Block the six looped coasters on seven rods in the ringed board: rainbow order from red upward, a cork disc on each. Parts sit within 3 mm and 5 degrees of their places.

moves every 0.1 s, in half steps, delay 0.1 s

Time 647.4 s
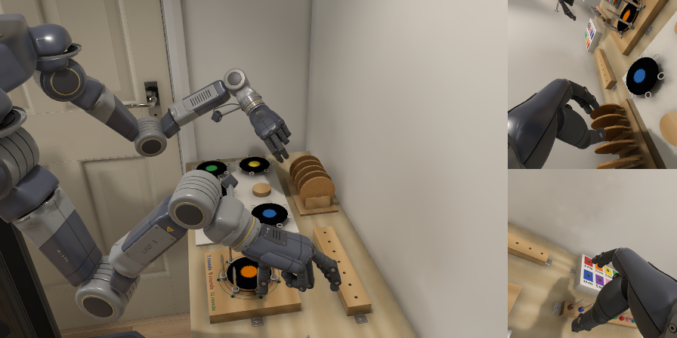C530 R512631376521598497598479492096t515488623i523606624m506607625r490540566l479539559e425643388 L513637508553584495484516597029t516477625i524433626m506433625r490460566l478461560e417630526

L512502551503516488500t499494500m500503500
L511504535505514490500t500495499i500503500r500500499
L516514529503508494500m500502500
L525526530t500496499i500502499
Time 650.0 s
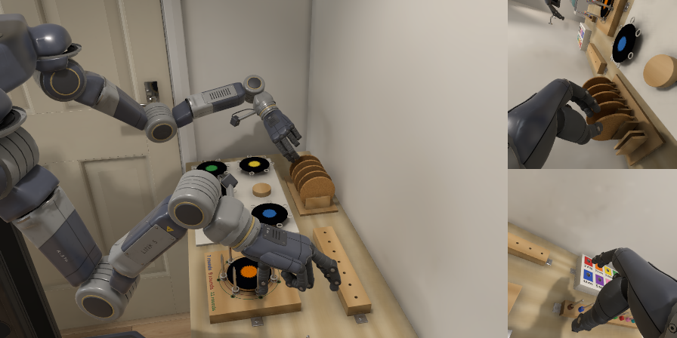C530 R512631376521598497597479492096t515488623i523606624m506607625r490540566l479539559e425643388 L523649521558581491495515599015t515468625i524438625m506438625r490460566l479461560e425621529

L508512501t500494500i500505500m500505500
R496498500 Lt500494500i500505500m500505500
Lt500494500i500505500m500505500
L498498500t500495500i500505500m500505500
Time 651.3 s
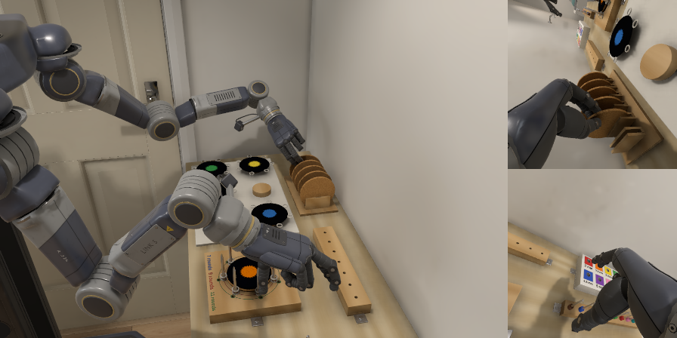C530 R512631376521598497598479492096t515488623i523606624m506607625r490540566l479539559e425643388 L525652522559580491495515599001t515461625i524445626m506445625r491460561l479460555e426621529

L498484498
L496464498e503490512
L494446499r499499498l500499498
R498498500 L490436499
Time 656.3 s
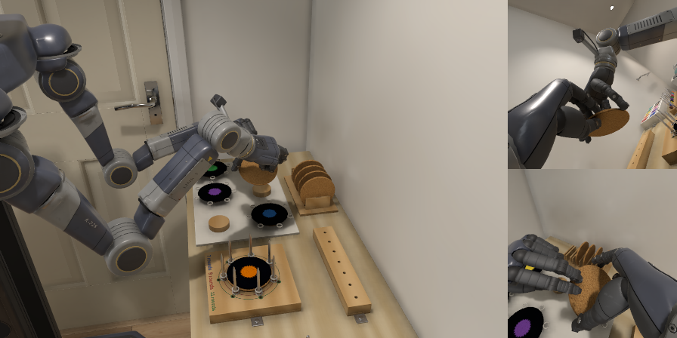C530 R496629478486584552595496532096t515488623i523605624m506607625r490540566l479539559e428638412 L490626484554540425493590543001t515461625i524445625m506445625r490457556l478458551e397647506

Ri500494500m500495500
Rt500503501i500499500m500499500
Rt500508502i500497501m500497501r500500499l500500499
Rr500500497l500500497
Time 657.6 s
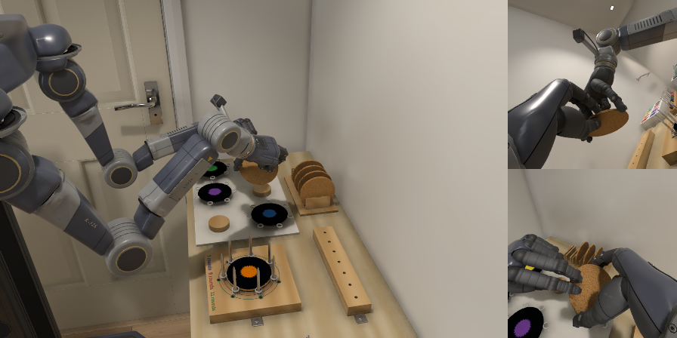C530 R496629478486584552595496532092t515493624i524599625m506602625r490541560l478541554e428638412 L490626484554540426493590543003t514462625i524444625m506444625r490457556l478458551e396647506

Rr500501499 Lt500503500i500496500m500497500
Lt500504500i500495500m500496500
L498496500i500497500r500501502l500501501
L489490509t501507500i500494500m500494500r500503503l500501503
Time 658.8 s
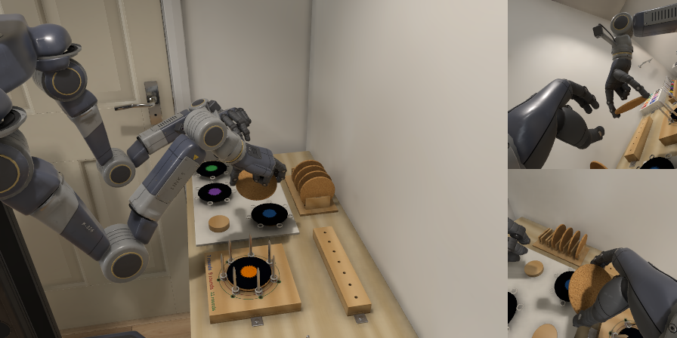C530 R494632459494594533599501516092t515494624i524600625m506603625r490542559l478541553e426640408 L486624498556553436474584548034t515477624i524429625m506429625r490460564l479461559e393647509

R488514425470520497500 L505512539512480525500t500503500m500497500r500500502
R488512425470520497500 L505512539512480525500t500506500i500494500m500495500
R488512427470518499500 L505512537512480525500t500503500i500497500m500497500
R491512441474518500500 L505512537512480525500t500506500i500495500m500495500
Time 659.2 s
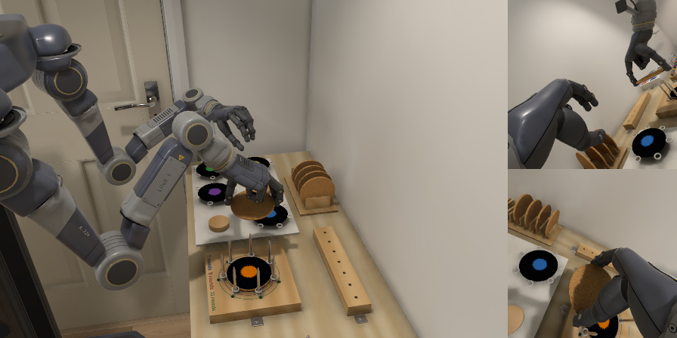C530 R492636442499599511600501501092t515494624i524600625m506603625r490542559l478541553e424642405 L488628507552569450451572549045t515483624i524423625m506423626r490460566l479461560e394646511

R494512455478516500500 L505512539514480523500t500503500i500497500m500497500
R494514457486510499500 L507512539514480523500t500506500i500494500m500494500
R494518455 L507514539512480525500t500503500i500497500m500497500
R494524455 L505514537512480525500t500506500i500495500m500495500
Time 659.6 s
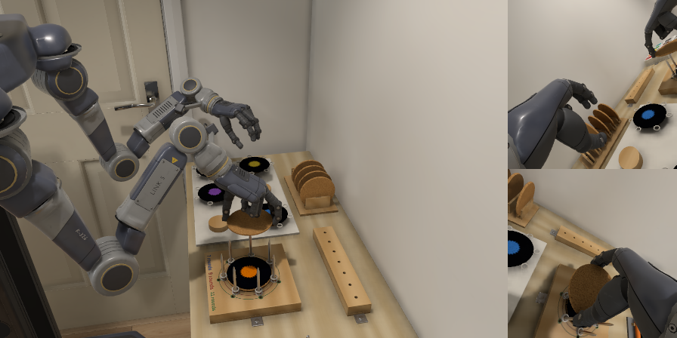C530 R491639432500600500600500492092t515494624i524600625m506603625r490542559l478541553e421644402 L489632517544582464431557546056t515488624i524418625m506418626r490460566l479461560e396645514

R494526457 L505512535512480525500t500503500m500497500
R493524463 L507514537512480525500t500506500i500494500m500494500
R497518470 L507514539514480523500t500503500i499497500m500497500
R497510484 L507514539514480523500t500506500i499495500m500494500
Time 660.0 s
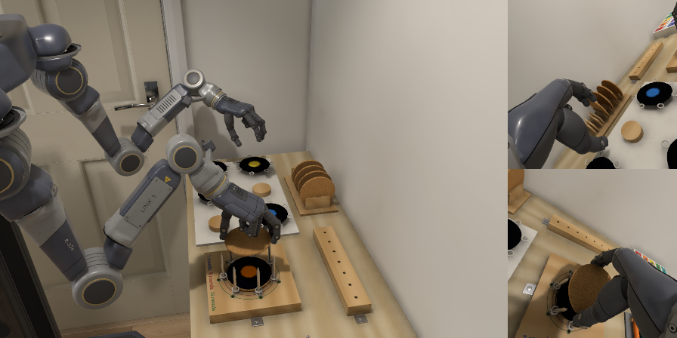C530 R490645424500600501600500493092t515494624i524600625m506603625r490542559l478541553e414647398 L490636526532592478416538538066t515494624i524412625m506412626r490460566l479461560e399643518

L507514539512480525500i500497500m500496500
L507514537512480525500t500506500i500494500m500494500
L507514535512480523500i500496500
R498500498 L506514529512482523500t500505500i500495500m500495500
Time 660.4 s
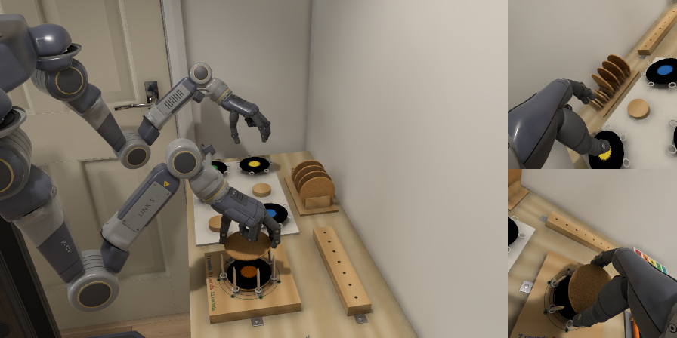C530 R490645423500600501600500493092t515494624i524600625m506603625r490542559l478541553e414647397 L492640535516598491405518527079t515500624i524406626m506406626r490460566l479461560e404639523

L504514520512482523500t500504500i500496500m500496500
L504516518512484519500t501505500i500496500m500496500
L504522520509488515500t501504500i500496500m500496500
Ri499496501m501497501 L502534520503494508500t500504500i500496500m500496500
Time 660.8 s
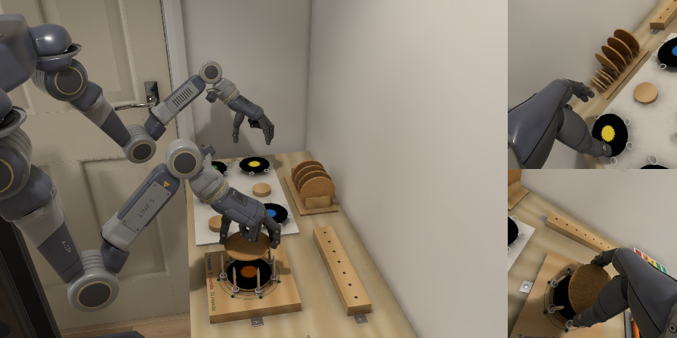C530 R490645423500600501600500493092t515494624i524600625m506603625r490542559l478541553e414647397 L492644541501600499401502516090t515506624i524401626m506401626r490460566l479461560e407636525

R498498500 L501546516502498502500t500504500i500496500m500496500
L499552510t500504499i500497499m500496499
L500552502t500504499i500497499m500495500
L498544500
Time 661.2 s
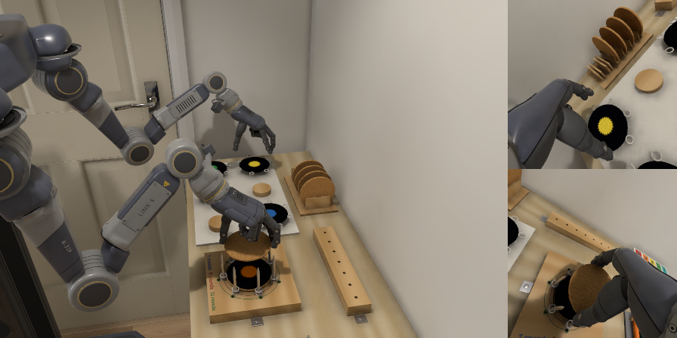C530 R490645423500600501600500493092t515494624i523600625m507603626r490542559l478541553e414647397 L493655543500600500401500515096t515511623i524398626m506396625r490460566l479461560e405639523

L498536498m500498500
L498520498
hold
hold
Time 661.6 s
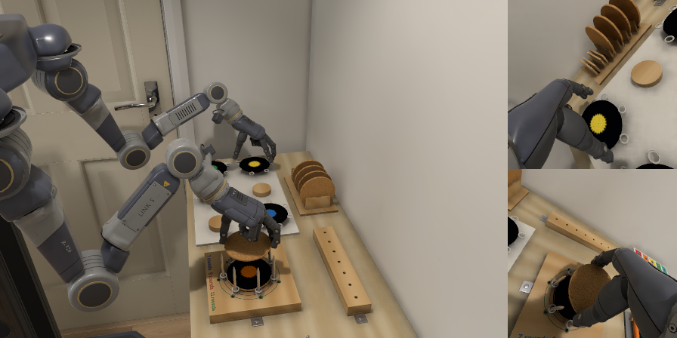C530 R490645423500600501600500493092t515494624i523600625m507603626r490542559l478541553e414647397 L493660543500600500401500515096t515512623i524396625m507394625r490460566l479461560e403640521

hold
hold
R498510498498500500500 L496500500499500494500
R496522498 L494504501497500488500
R496530498 L492510501497498486500
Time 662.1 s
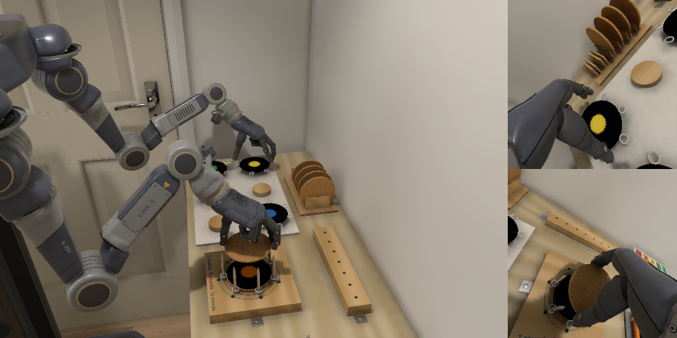C530 R490647423500600500600500493092t515494624i523600625m507603626r490542559l478541553e412647397 L492661543505600499401505515096t515512623i524396625m507394625r490460566l479461560e401641520

R498534498 L492514501499498486500
R498544498 L494520499
R498550498 L498520498
R498548498 L506514499
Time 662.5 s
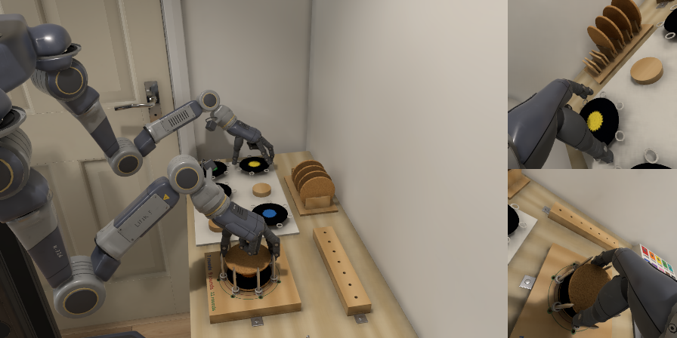C530 R490657423500600500600500493092t515494624i523600625m507603626r490542559l478541553e406649394 L492665544511599499402511514096t515512623i524396625m507394625r490460566l479461560e397644517

R498538498t500505501i500497501m500497500 L510506497500500502500
R498522500t500502500i500499500m500499500 L510502497499500506500
Rt500499500i500501500m500501500 L506502497501500512500
R500500500t500498500i500502500m500502500 L502504498503500514500
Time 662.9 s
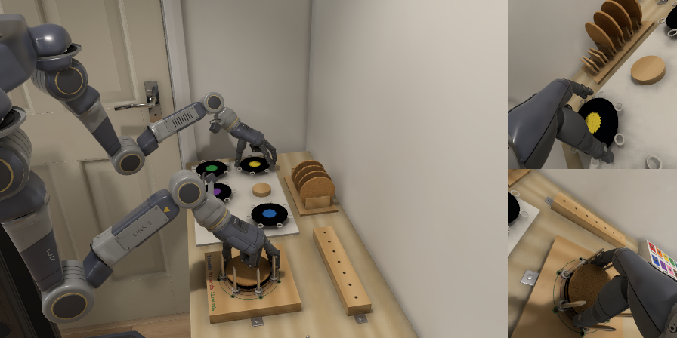C530 R490663423500600500600500493094t515493624i524601625m507604625r490542559l478541553e403649393 L494667543506600499401506514096t515512623i524396625m507394625r490460566l479461560e400642519

R500500498t500497500i500503500 L500502500503500512500t500496501i500504501m500504500
R502498496t500497499i500504499 L498500498i500505501m500505500e505494512
R506498497t500497499m500501500r500500502l500500502 L496498498t500495501m500505500
Rr500500503 L494498499500500500500t500497501i500496499m500505500
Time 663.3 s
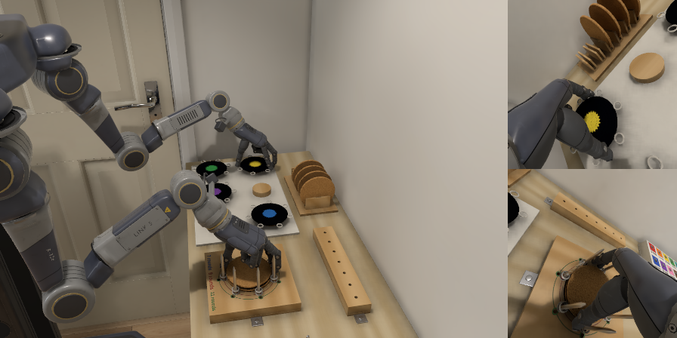C530 R491663423500600500600500493096t515489623i524604625m507605626r490542559l478541554e404649393 L494667543500600500401500514096t515510623i524402627m506398625r490460566l479461560e402641521

Rr500500504l501498503 Lt500497501m500505500
Rl501498503 Lt500494501i500497499m500501500
Rl500498503 Lt500490502i500501500m500503500r500500497l500500498
Rr499500502l500500502 Ll501500497
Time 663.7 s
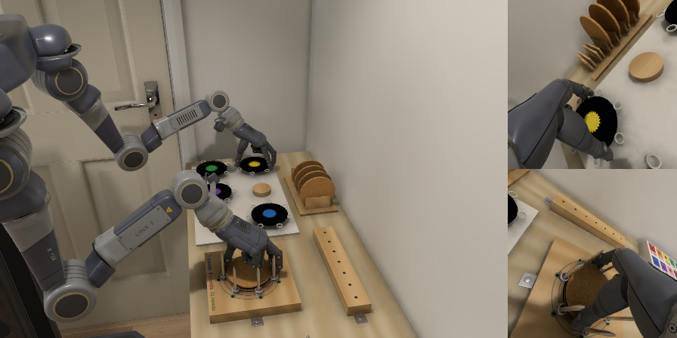C530 R491663423500600500600500493096t515488623i524604625m507606626r490541563l479539558e404649393 L493667544500600500401500514095t515508624i524399626m506397625r490460565l479461559e401641521

Rm499501500l500500502 Lm500506501r500500497
Lm500507501r500500497l501500497
Rr500499501 Li500501501r500500497
hold
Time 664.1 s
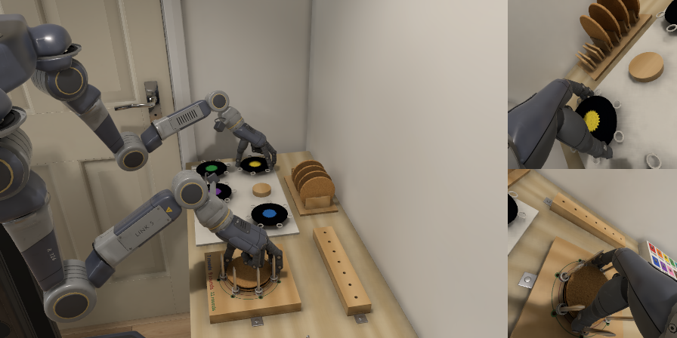C530 R491663423500600500600500493096t515488623i524604625m506606626r490541565l479539560e404649393 L493667544500600500401500514094t515507624i524399626m506397625r490460561l479461555e401641521

Lt499494501r500499498l500499498
R498496500r500500501 L498496498
R498482500 L498480498
R500464500 L498460500
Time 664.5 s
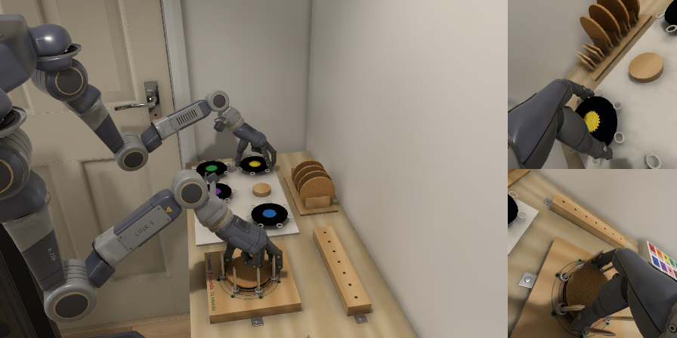C530 R491661423500600500600500493096t515488623i524604625m506606626r490541566l479539560e404649394 L493665543500600500401500514094t515508624i524400626m506398625r491459559l479460554e402641521

R498446498 L498440500
R498434498 L498428498
R498426498 L499422492
R501422494 L499424484
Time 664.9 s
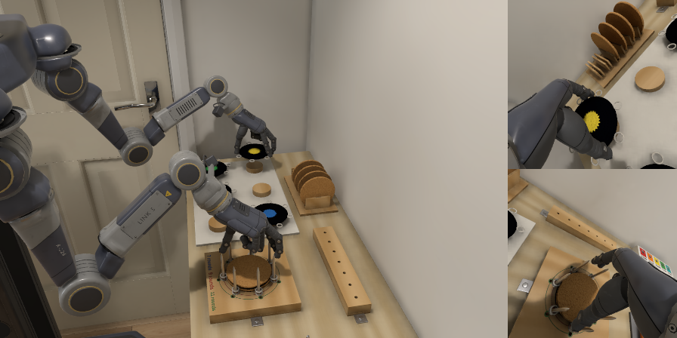C530 R491647423500600500600500493096t515488623i524604625m506606626r490541566l479539560e413647397 L493651543500600500401500514094t515508624i524400626m506398625r491459559l479460554e406637525

R510428475500500498500 L497436466500502500500
R518442451501500494500 L497448446500504500500
R526464428499500492500 L497466423500506500500
R533482415499500490500 L494484407500510500500
